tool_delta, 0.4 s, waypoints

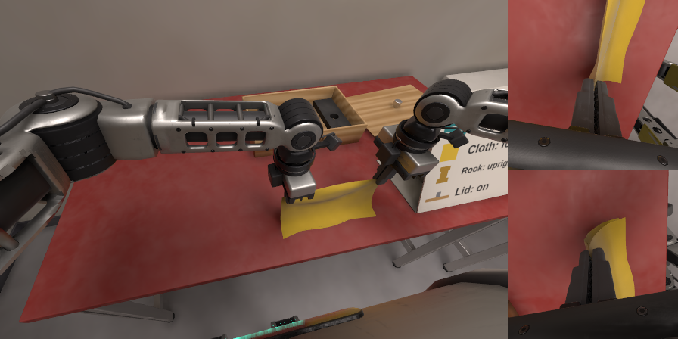R 305 410 293, 0 100 0, 21 0 -98, 2. L 80 411 243, 8 100 1, 21 -1 -98, 2. Base. Head -12 52. Camera 515, 0 79 61, 100 0 0

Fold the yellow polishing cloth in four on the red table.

R503439550501500500498 L499439550501500501499 B500500500
